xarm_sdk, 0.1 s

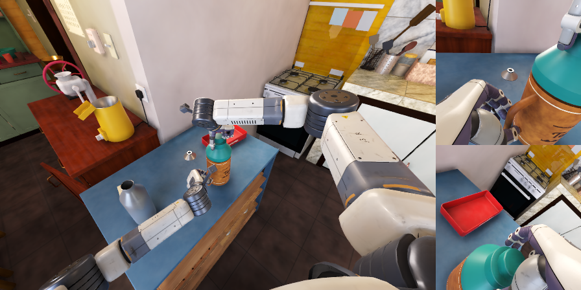R 620 -224 1002, 1 0 -100, 57 -82 0, 74, tips 15 3 124, 24 91 125, 7 91 125, -10 40 66, -21 39 60. L 564 -150 862, 33 -63 -71, -88 -47 0, 18, tips 15 -30 124, 21 -63 125, 4 -63 125, -12 -64 122, -28 -66 109. Base. Head -21 43. Camera 128 -29 1470, 68 -26 -68, -36 -93 0
right.set_servo_cartesian([620.2, -224.3, 1002.3, 179.9, -0.5, 34.8])
right.set_gripper_position(651)
right.move_thumb(14.9, 2.6, 124.4)
right.move_index(24.2, 91.4, 125.1)
right.move_middle(6.6, 91.0, 125.2)
right.move_ring(-9.9, 40.5, 66.0)
right.move_little(-21.4, 39.0, 59.8)
left.set_servo_cartesian([563.7, -150.2, 862.0, -180.0, -45.1, -62.1])
left.set_gripper_position(157)
left.move_thumb(14.8, -30.4, 124.0)
left.move_index(20.9, -63.1, 125.0)
left.move_middle(4.1, -63.2, 124.9)
left.move_ring(-12.4, -64.3, 121.8)
left.move_little(-27.6, -66.1, 109.3)
base.move(0.0, 0.0, 0.0)
head.move(-21.1, 42.8)

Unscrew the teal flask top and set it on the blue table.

right.set_servo_cartesian([619.4, -224.4, 1001.6, 180.0, 0.1, 32.6])
right.set_gripper_position(650)
right.move_thumb(14.9, 2.9, 124.4)
right.move_index(24.1, 91.3, 125.1)
right.move_middle(6.6, 90.8, 125.2)
right.move_ring(-10.0, 39.9, 65.4)
right.move_little(-21.0, 39.0, 59.5)
left.set_servo_cartesian([563.4, -150.7, 862.3, -179.8, -45.1, -62.2])
left.move_thumb(14.8, -30.9, 123.9)
left.move_index(20.9, -63.2, 125.0)
left.move_middle(4.1, -62.8, 124.9)
left.move_ring(-12.5, -64.2, 121.9)
left.move_little(-27.6, -66.7, 109.3)
head.move(-21.0, 42.8)
